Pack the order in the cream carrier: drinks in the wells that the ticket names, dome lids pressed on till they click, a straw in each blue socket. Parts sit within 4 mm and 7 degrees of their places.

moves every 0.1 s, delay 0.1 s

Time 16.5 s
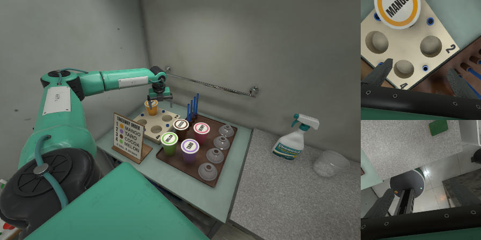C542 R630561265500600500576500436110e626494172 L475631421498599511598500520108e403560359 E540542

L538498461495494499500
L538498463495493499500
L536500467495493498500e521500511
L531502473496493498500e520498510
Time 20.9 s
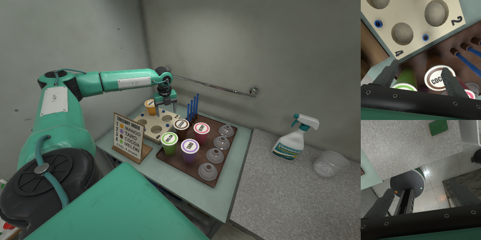C542 R630561265500600500576500436110e626494172 L476626407500600500593500536084e398559356 E540542

hold
hold
L504499497
L509499495500500500513
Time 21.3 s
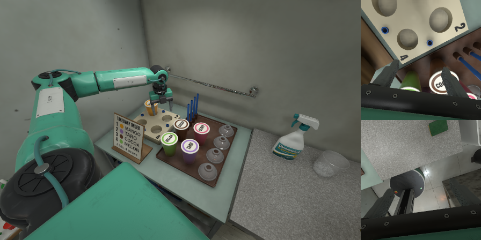C542 R630562265500600500576500436110e626494172 L475626407500600500593500536084e398559356 E540542

L518499492500498500500
L527499489500496500516
L534501487500494500500
L538504485500492500500
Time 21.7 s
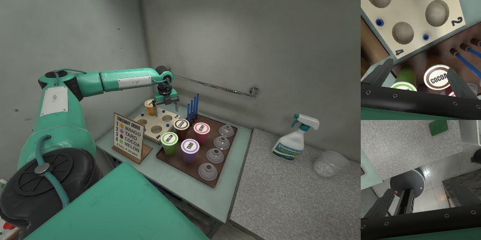C542 R630561265500600500576500436110e626494172 L485626404500600500592500540110e405560360 E540542

L536508486500492500500
L529512488500493500500
L519513492500495500500
L509511495
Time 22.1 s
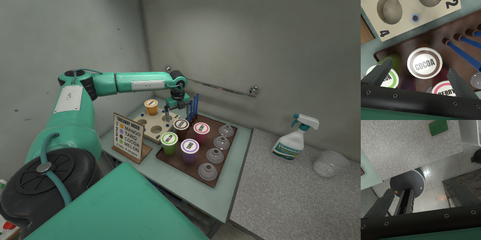C542 R630562265500600500576500436110e625494172 L499631399499600500587501550110e414562365 E540542

L503506497
L501502498
hold
hold
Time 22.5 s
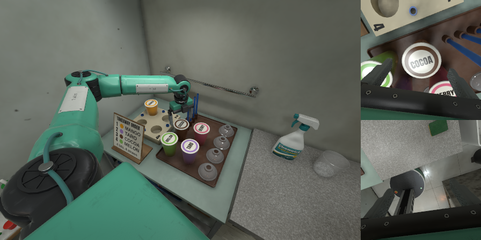C542 R630562265500600500576500436110e626494172 L500633398500600500586500551110e415563365 E540542

L500500499
L500506500
L500512500501499500500
L500518499e505502502
L500520499
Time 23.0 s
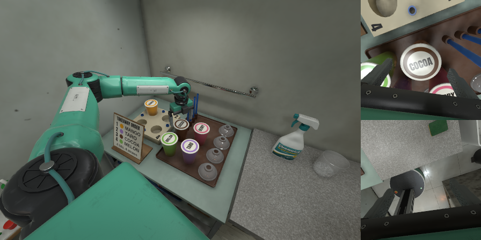C542 R630562265500600500576500436110e626494172 L501637398500600500586500551110e416564365 E540542

L500517499500500499500
L499512499
L499505499
L500501499
